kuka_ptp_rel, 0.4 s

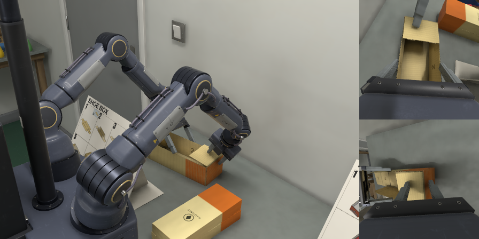R joints -13 65 -24 72 45 49 142, 601 -63 97, 7 52 -85, 18 -85 -50, 50. L joints -4 61 -15 80 47 51 65, 556 75 91, 1 -66 -76, -97 -18 14, 110. Torso joints 593. Base. Camera -291 -912 947, 56 67 -49, 77 -64 1

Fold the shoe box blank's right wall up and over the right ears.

R: PTP_REL {A1 -10.38, A2 3.25, A3 -7.90, A4 1.38, A5 -5.35, A6 -6.74, A7 8.39}
